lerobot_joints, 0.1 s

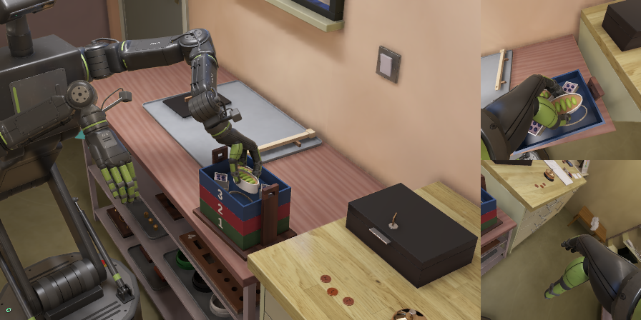R joints 93 18 -71 89 -123 96 -117, 560 -29 273, 0 0 -100, 100 0 0, 96, tips 15 -12 123, 21 106 124, 4 106 125, -13 107 122, -28 104 102. L joints 108 40 -113 82 72 -81 141, 624 305 182, 40 -23 -89, -5 -97 22, 38, tips 14 -20 124, 23 -72 125, 6 -74 125, -10 -43 56, -22 -42 51. Torso joints 367. Base. Camera 1657 -608 1108, -64 55 -54, 65 76 0
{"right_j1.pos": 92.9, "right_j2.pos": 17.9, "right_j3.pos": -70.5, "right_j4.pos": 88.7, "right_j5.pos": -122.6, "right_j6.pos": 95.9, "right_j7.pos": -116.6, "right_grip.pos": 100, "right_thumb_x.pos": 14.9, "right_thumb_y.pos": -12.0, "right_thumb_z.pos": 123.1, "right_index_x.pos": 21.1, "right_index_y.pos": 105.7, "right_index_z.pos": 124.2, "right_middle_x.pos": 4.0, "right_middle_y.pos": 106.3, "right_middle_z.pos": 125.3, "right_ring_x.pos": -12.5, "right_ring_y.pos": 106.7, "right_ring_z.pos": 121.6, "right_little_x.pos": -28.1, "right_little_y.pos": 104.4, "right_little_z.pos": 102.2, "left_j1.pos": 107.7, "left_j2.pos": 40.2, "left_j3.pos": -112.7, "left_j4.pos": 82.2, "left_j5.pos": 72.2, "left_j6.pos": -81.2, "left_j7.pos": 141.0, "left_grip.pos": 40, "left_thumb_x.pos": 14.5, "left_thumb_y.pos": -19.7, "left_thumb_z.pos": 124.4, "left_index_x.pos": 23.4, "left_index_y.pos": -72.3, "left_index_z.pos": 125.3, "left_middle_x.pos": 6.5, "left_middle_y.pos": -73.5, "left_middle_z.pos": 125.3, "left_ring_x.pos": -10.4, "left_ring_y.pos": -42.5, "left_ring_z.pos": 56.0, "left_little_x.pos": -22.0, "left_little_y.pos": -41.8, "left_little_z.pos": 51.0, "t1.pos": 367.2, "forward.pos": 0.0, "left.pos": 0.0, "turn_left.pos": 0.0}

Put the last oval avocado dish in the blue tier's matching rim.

{"right_j1.pos": 93.0, "right_j2.pos": 17.9, "right_j3.pos": -70.5, "right_j4.pos": 88.8, "right_j5.pos": -122.6, "right_j6.pos": 95.9, "right_j7.pos": -116.5, "right_grip.pos": 100, "right_thumb_x.pos": 14.9, "right_thumb_y.pos": -12.0, "right_thumb_z.pos": 123.1, "right_index_x.pos": 21.1, "right_index_y.pos": 105.6, "right_index_z.pos": 124.2, "right_middle_x.pos": 3.9, "right_middle_y.pos": 106.3, "right_middle_z.pos": 125.3, "right_ring_x.pos": -12.6, "right_ring_y.pos": 106.7, "right_ring_z.pos": 121.6, "right_little_x.pos": -28.2, "right_little_y.pos": 104.3, "right_little_z.pos": 102.2, "left_j1.pos": 105.4, "left_j2.pos": 38.5, "left_j3.pos": -112.3, "left_j4.pos": 81.7, "left_j5.pos": 70.7, "left_j6.pos": -79.0, "left_j7.pos": 141.1, "left_grip.pos": 25, "left_thumb_x.pos": 15.3, "left_thumb_y.pos": -33.9, "left_thumb_z.pos": 121.5, "left_index_x.pos": 22.8, "left_index_y.pos": -64.9, "left_index_z.pos": 124.4, "left_middle_x.pos": 6.3, "left_middle_y.pos": -66.0, "left_middle_z.pos": 123.3, "left_ring_x.pos": -10.7, "left_ring_y.pos": -42.7, "left_ring_z.pos": 55.8, "left_little_x.pos": -21.3, "left_little_y.pos": -41.0, "left_little_z.pos": 51.8, "t1.pos": 367.2, "forward.pos": 0.1, "left.pos": 0.0, "turn_left.pos": 0.0}
